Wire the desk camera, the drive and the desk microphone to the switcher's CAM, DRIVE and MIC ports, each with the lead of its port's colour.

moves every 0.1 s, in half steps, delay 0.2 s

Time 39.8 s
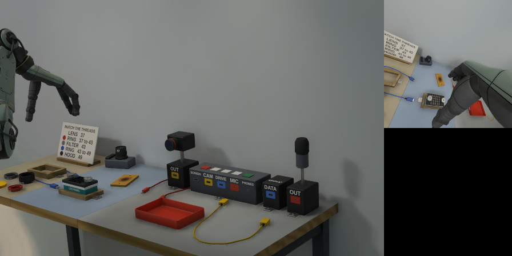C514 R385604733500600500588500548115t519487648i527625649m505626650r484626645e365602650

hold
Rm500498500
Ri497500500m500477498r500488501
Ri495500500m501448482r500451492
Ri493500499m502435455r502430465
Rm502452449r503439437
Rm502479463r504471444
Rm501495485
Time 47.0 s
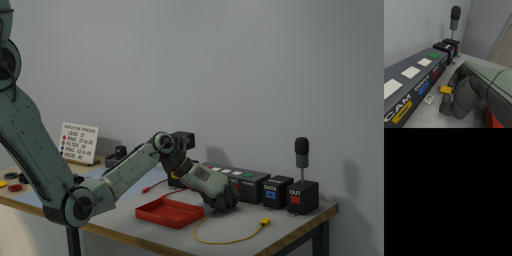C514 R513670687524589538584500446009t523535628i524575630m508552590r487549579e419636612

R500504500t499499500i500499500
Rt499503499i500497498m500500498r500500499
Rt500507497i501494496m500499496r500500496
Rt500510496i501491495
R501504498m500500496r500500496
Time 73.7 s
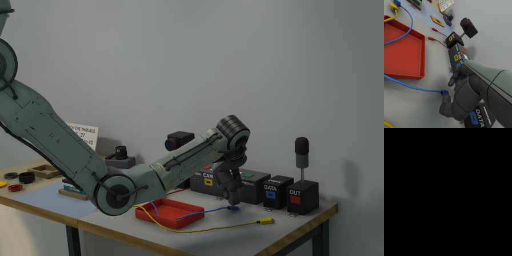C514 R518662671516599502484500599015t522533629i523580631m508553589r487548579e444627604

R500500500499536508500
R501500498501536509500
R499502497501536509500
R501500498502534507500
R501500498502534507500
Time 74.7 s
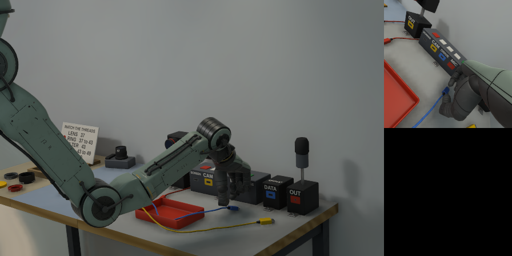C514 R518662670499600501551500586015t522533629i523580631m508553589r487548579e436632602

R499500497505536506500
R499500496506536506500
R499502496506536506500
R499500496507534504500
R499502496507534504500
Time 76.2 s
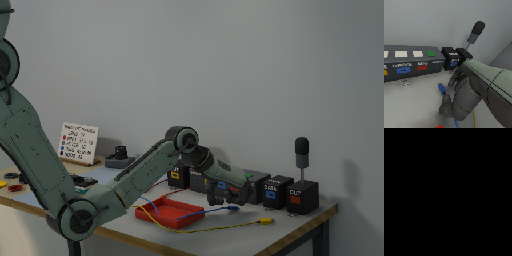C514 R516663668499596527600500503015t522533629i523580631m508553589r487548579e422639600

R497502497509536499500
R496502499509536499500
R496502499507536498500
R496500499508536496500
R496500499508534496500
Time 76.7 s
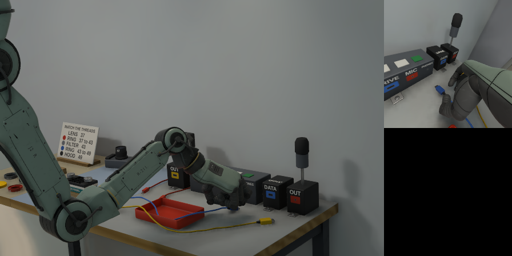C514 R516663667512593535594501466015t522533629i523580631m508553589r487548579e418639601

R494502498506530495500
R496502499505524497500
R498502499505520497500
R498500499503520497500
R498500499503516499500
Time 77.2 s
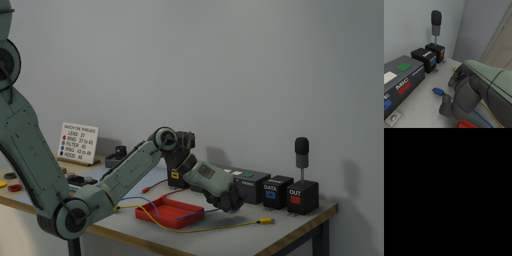C514 R516663667526590535580501440015t522533629i523580631m508553589r487548579e417639603

R500500500501508498500
hold
hold
R503504505499504502500
R505506510500512500500
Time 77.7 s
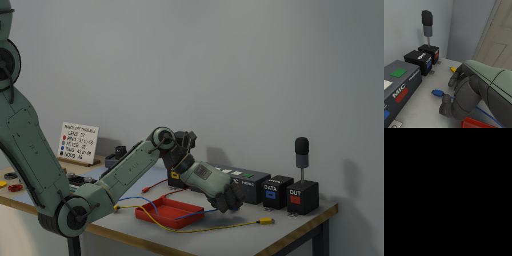C514 R516663667531589534574500433015t522533629i523580631m508553589r487548579e417639605

R509508518500518500500
R510512522500522500500
R509516518500518500500
R507520511500514500500
R503520505
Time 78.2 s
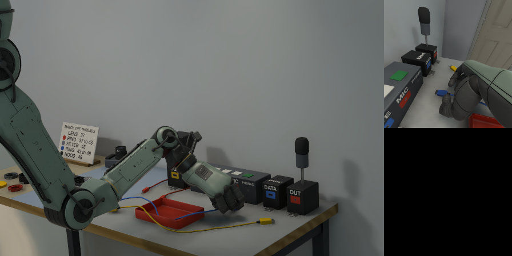C514 R518666671535589529564500423015t522533629i523580631m508553589r487548579e421635612

R499520502
R500512500
hold
hold
R501504503t500503500i501496500
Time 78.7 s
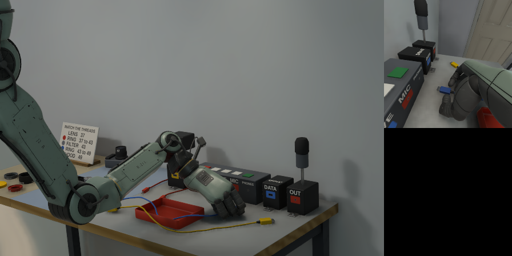C514 R519670672537589527560500420015t523533628i523580631m508553589r487548579e421634613

R503504503t500504500i501495500
Rt500504500
R502504501i500495500
Rt499502500i500495500
Rt499502500i500495500
Rt499503500i500495500
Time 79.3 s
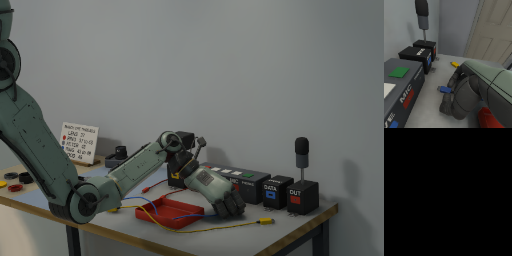C514 R519670672536589528560500420008t523537628i524574630m508553589r487548579e422634613

Ri500495500
Rt499501500i500498499
Rt500506498i501494497m500500497r500501498
Rt501510496i502490495m500500496r500500496
Rt501511496i502490495
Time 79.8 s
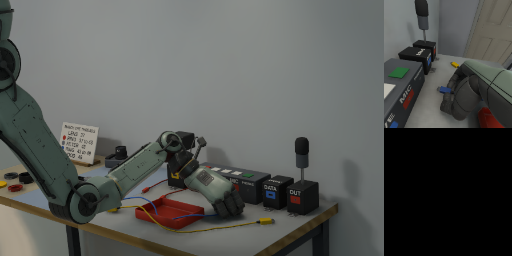C514 R519670672537589528560500420004t523538628i524570631m508553589r487548579e422634613

R500502500t501512495i502488494m500500496r500500497
R500488500t502519491i504483489m500500496r500500497
R500470500t502520490i504481488m500500496r500500497
R494446505t501517493i503484491m500500496r500501497
R484436510500498500500t501512495i502487493m500500496r500501497
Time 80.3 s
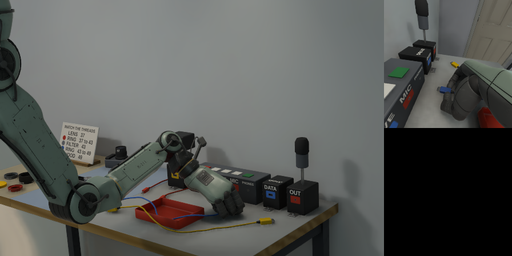C514 R519668672536589527560500420002t523540628i524569631m508553583r487549574e422634614

R460448527498492499500t501510496i501489494r500501497
R438470543499488497500t502512495i501487493m500500497r500501497
R431492553499486496500t502514493i503485491m500501497r500501497
R440506556499486496500t502516492i503483490r500501498
R474514555501490498500t502515493r500501498
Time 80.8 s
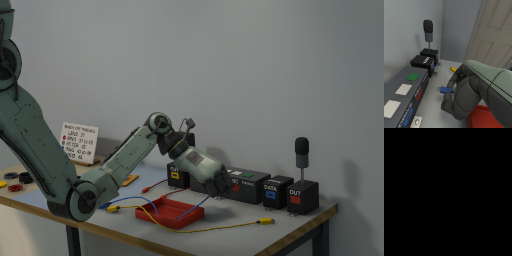C514 R509656679536589529565499424002t522540628i525569631m508553577r487550569e417634616

R506520548t502513494i503486492r500501499
R519520538t502514494i501485491
R517516524t502516492i501483489
R509506511500498500500t503518491i503481488
Ri504482489
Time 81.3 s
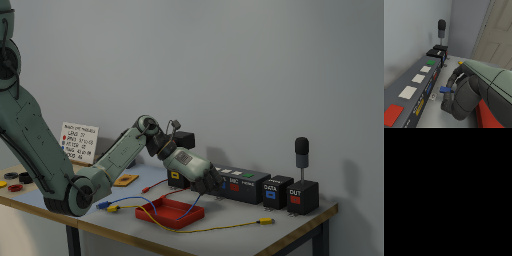C514 R506660692535588531570498428002t522540628i524569631m508554576r487551567e418631622

Rt502513494i501486491m500501499r500501499
Rt501509496i500490494
Ri502490495
Rr500500501
hold
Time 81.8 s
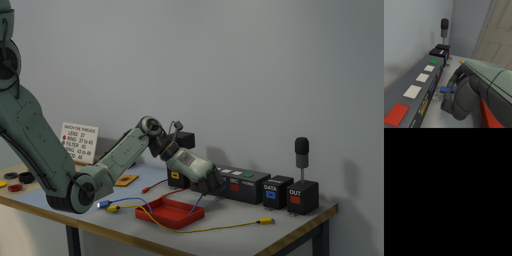C514 R506661693535588531570498429003t522540628i524569631m508555575r487552566e418631622

hold
R503502503500504500500
R505504506501508498500
R506502508
R505500506
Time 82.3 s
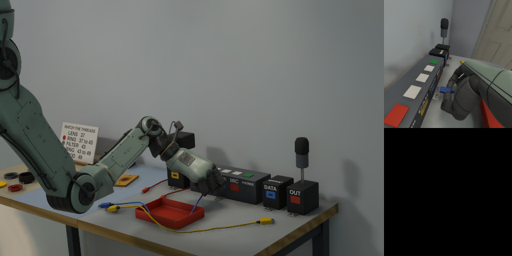C514 R507661693536588531569497427003t522540628i525569631m508555575r487552567e419630624

R505500506
R505500506
R505500506
R505500506
R505500506
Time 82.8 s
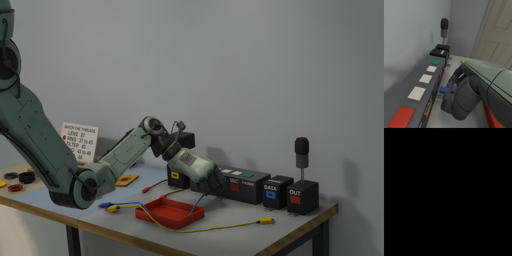C514 R508661695537588530568497426003t522540628i525569631m508555575r487552567e420629625

R505500506t502510496i501489494m500499501
R506502506t503512495i502487492
R506502506t504514494i503485491
Rt504516493i504483490
R505500506t504518492i504482489
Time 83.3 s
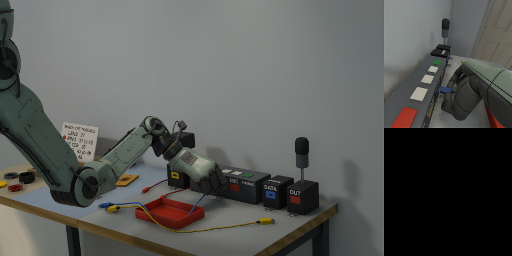C514 R509661696537588530568497426003t521540628i524569631m508554576r487552567e420628626

Rt504520490i504480487
Rt505520490
hold
R506500506
R508500509
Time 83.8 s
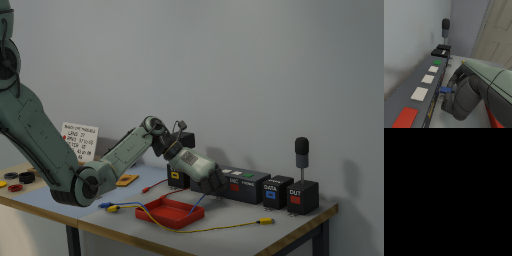C514 R509661696537588530568497426002t522540628i525569631m508554576r487552567e420628626

R509500511
hold
R509500511
R511502512
R511500512
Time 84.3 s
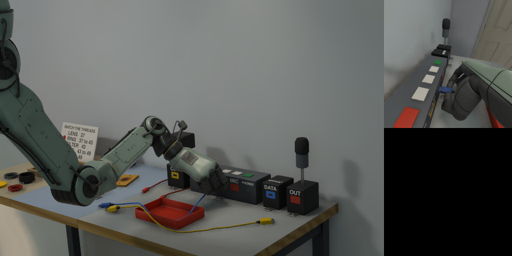C514 R509661697537588530568497426002t521540627i525569631m508554576r487552567e421628627

R512500514
hold
R512500514t504520491
R512502514
R511502512
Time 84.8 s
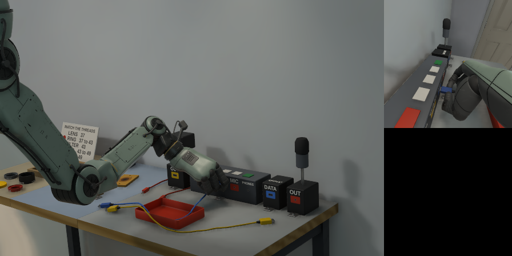C514 R509661697537588530568497426002t521540627i525569631m508554576r487552567e421628627

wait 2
R508502513
R510502514
hold
R510502516
hold
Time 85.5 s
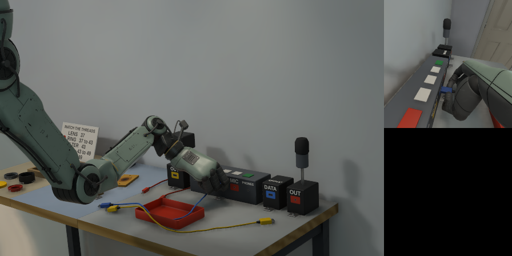C514 R510661698537588531567497426002t520541627i525569631m508554576r487552567e422627628

hold
hold
R506502508t504517492i503481488
R503502503t504516493i503483490
R502502501t504515494
R498500499t503514494i502484491
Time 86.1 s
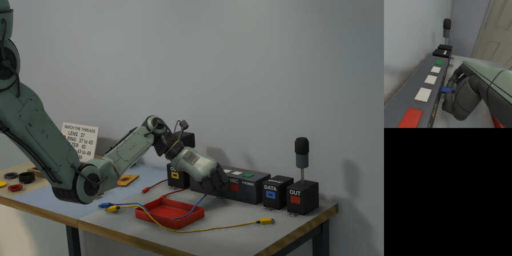C514 R510661698537588531568497426002t521540627i525569631m508554576r487552567e421627627

R498502499i503485491
Rt502512495i502487493
hold
Rt502513494i501486492
Rt502509496i502490494
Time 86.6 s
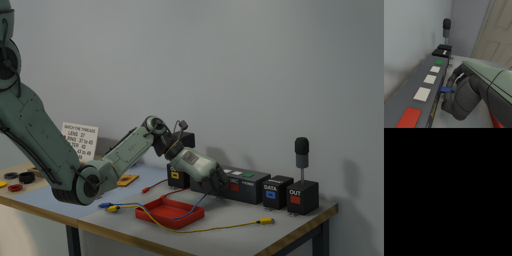C514 R509661697537588531568497426002t522540628i525569631m508554576r487552567e421628627

Rt501505498i501494497
Rt500502499i499498499
R501500503t499500500i499500500
Rt500499500
Ri500501500
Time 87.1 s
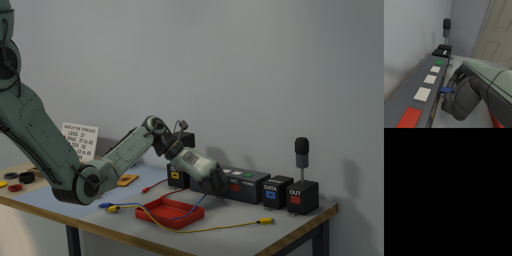C514 R509661697537588531568497426004t521539628i524570631m508554576r487552567e421628627

Rt500499500
Rt500497500i500503500
Rt500494501i499507499m500499504r500498503
Rt501495501i499508499m500499507r500498506
Rt501498500i499504499m500501508r500499506
Rt501502500m500500507r500499507
Ri500499500m500500506r500499506
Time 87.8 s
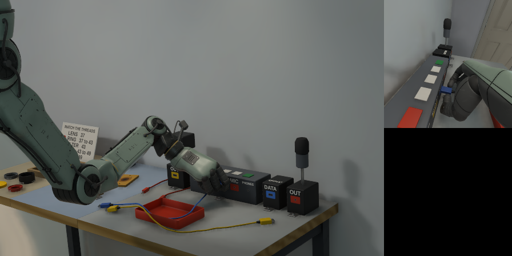C514 R510662698537588531568497426013t521533629i523578630m508553581r487550571e421627627

Ri500499500m500499505r500498505
Rr500499503
hold
Rm500500501r500500501
hold
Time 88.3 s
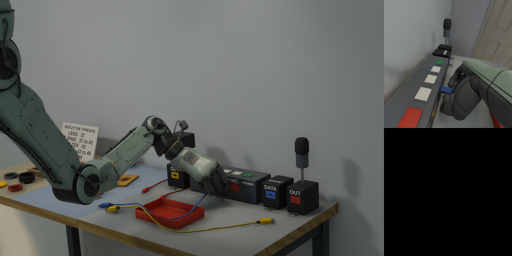C514 R510662698537588531568497426010t522535628i523577630m508552589r487549580e421627627

hold
R494484494
R488468486500502500500t500498500i500502500
R493460468499508502500t500495500i499505500
R504460449499516502500
R521476433499526502500
R539496424499534502500
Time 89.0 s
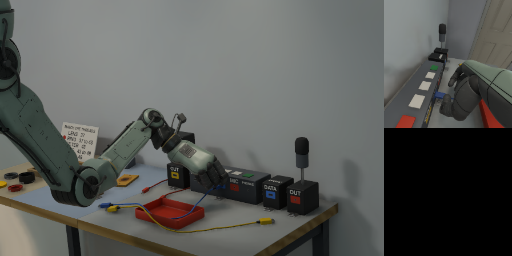C514 R508653691538588528563498422016t522532628i523581630m508553589r487549580e421629625

R548504421499536502500
R546504420499536502500
R546502422501536503500
R546502422501536503500
R546504422499536502500
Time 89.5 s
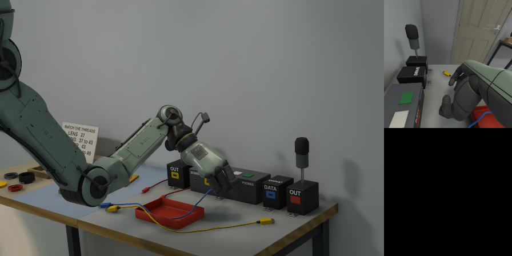C514 R521653669544589515534500406018t522531628i523582630m508553589r487549580e429627623

R544508422500536500500
R538522432500528500500
R530540446499518502500
R517542466500510500500
R508534482
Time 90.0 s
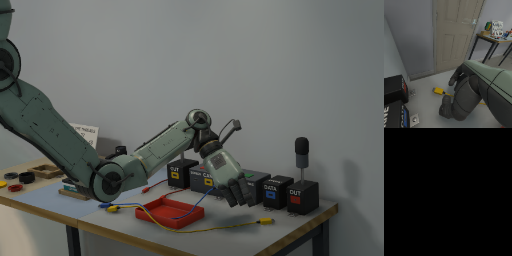C514 R532659649545589503507500400018t522531628i523582630m508553589r487549580e438624620

R502518492
hold
R500500500
hold
R502500501
R511506504
R522514505
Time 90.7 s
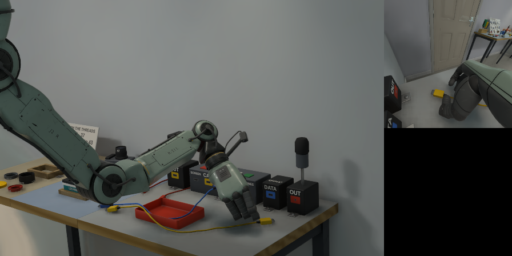C514 R533663646545589503505500400018t522531628i523582630m508553589r487549580e438625619

R524520503
R518524502
R508522501
R501516503
R499510502
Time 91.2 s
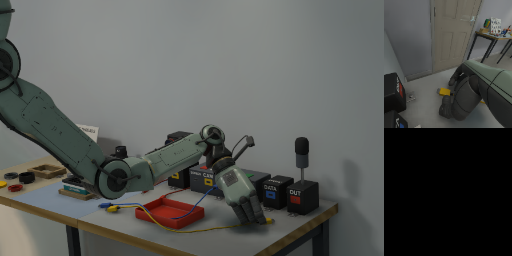C514 R538669647545589502505500400018t522531628i523582630m508553589r487549580e441622620

hold
R500502500
hold
Rt500501500i500498500
R500504500t500505500i500495500
R498504499
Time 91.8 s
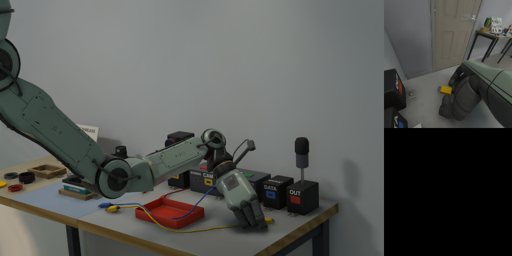C514 R538670647546589503505500400018t522531628i523582630m508553589r487549580e441622620

R498504499i501496500
Ri501496500
R500504500i500496500
Rt499502500i500496500
Rt499503501i500496501
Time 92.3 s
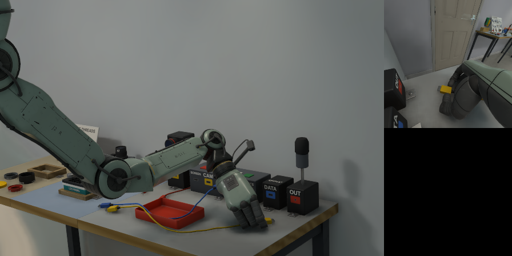C514 R538670647546589503505501400009t523535628i524575630m508553589r487549580e441622620

Rt499504501i500496501
Rt499500500i500499500
Rt500504498i501496497m500500497r500500498
Rt501508496i502492495m500499496r500500496
Rt501509496
R500500500t501510496i502490495m500500496r500500496
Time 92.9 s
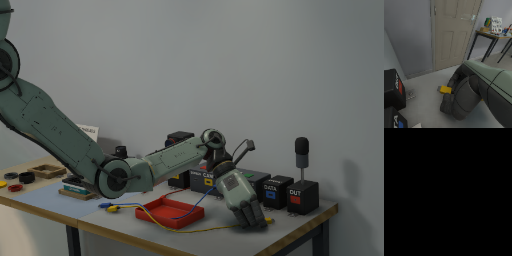C514 R538670647546589503505500400006t523537628i524572630m508553588r487549579e441622620

R500484500t501517492i503484491m500500496r500500497
R498464499500498500500t501516493m500500496r500500497
R489442501500490500500t501513495i502486494m500500496r500501497
R479426502498480499500t500509497i500490496m500500496r500501497
R470420501498474499500i500490495m500500496r500501497
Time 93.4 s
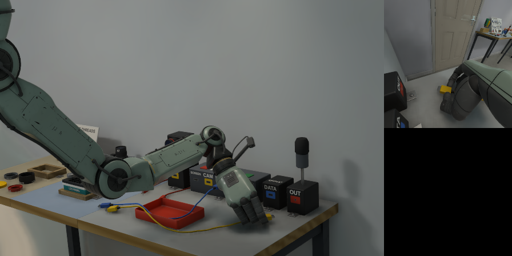C514 R537665647545589503507500400005t523538628i526572630m508552582r487549573e440623619

R467418504498472499500t501511495i501488493m500500497r500501497
R462420509496468499500t502514494i502486492m500501498r500501497
R451424516492466498500t503516493i503484491r500501498
R436436530489466494500t503518492i504482490m500502499r500501499
R421458544487468494500t503520490i504481488
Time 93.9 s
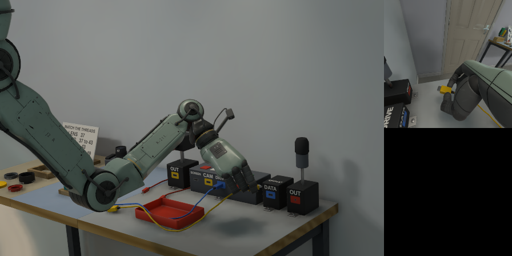C514 R528643649544589514533498406005t522538628i524572631m508553577r487551568e431630615

R413484554485474493500
R413506563484480491500
R416518568485484489500
R416522572486486491500
R421518576492486493500
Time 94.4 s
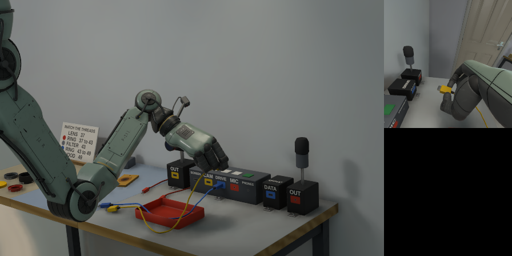C514 R506636663547587513555483418006t523538628i524572631m508554576r487551568e416635616

R430514581497486497500t502518491i504482489r500501499
R450524578501486503500t502519491i504481489
R477546572510486509500t502520490i504481488
R502566559517486514500
R521574545518490516500
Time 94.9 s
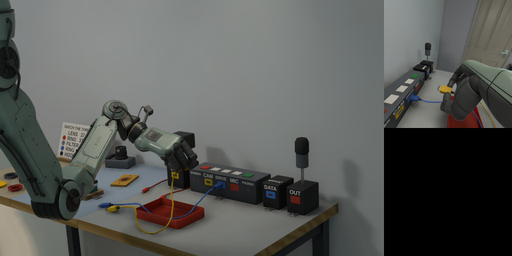C514 R488642685548586515564477427006t523538628i524572631m508554576r487552567e409634622

R534568538514492515500
R539550542511494512500
R538532539
R531514533
R521506521504500501500
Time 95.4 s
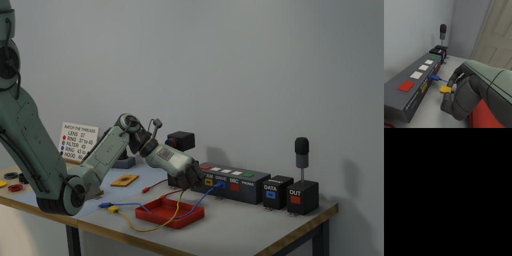C514 R494659698536589529571494430006t522539628i525572631m508554576r487552567e414631625

R510502507
Rt503518492i503482489
Rt503513494i502485491m500500499
Rt502509496i502489494m500500498r500500499
Rt501508497i502491495m500500499
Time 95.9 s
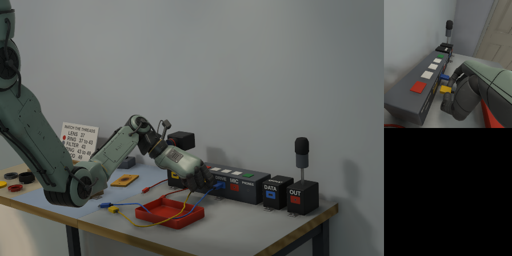C514 R498661702535589530572495430006t523538628i524572631m508554576r487552567e416629628

Rr499500500
Rr500500501
R500498500
R503498505497496501500
R506498508496490501500
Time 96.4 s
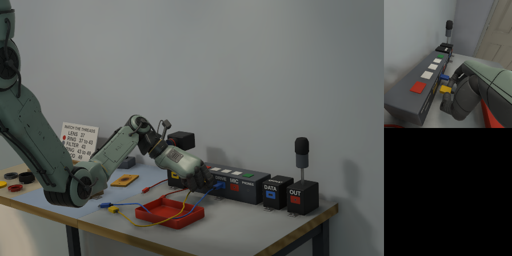C514 R498661702535589530572495430006t524538629i524572631m508554575r486552566e416629628

R506500508
R505500506
R505498506
R505500506t501509496i502490495m500500501
R505500506t501512495i502488493
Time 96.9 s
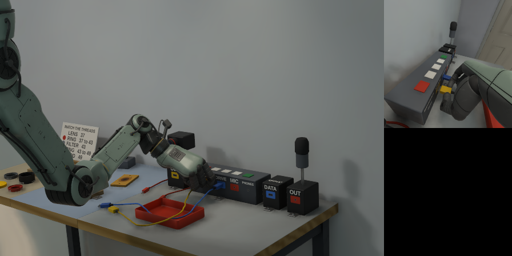C514 R499661704534589530575494434006t523538629i524572631m508554575r486552567e416628628

R506502508t502514494i502486492
Rt502516493i503484491
Rt503518492i504482490
Rt503520490i504481488
hold
